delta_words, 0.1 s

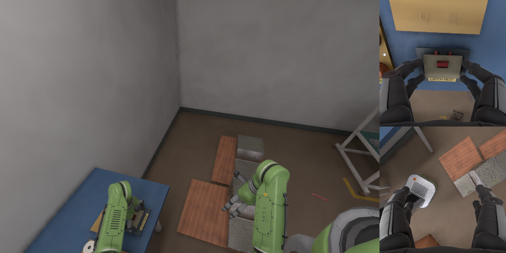R 209 678 296, -20 97 11, 74 7 67, 126, tips 18 -74 147, 18 74 147, -18 74 147, -18 -74 147. L -274 844 291, 0 100 0, 24 0 97, 76, tips 18 45 145, 18 -47 146, -18 -46 146, -18 47 146. Base. Camera 1691, 0 65 76, 100 0 0

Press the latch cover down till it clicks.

R right 0 tipaway 0 L right 0 close 16t500493493i500509491m500509491r500491492
